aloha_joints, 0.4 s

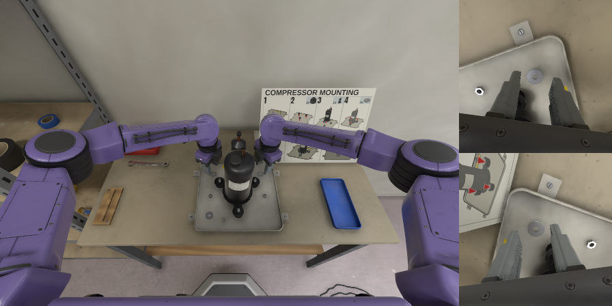R joints 88 32 74 86 -65 -87 -40, 540 -133 50, 0 0 -100, -86 -50 0, 40. L joints 90 22 71 81 -62 -85 -36, 539 72 49, 0 0 -100, 87 -50 0, 40. Torso joints 740. Base. Head 0 52. Camera 125 0 665, 62 0 -79, 0 -100 0
[1.576, 0.381, 1.239, 1.418, -1.083, -1.481, -0.636, 0.43, 1.541, 0.562, 1.294, 1.508, -1.133, -1.519, -0.706, 0.43, 0.740, 0.000, 0.000, 0.000, -0.001, 0.908]

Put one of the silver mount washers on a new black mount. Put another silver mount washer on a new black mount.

[1.531, 0.359, 1.211, 1.382, -1.138, -1.413, -0.655, 0.38, 1.493, 0.539, 1.269, 1.466, -1.185, -1.452, -0.740, 0.38, 0.740, 0.000, 0.000, 0.000, 0.002, 0.905]
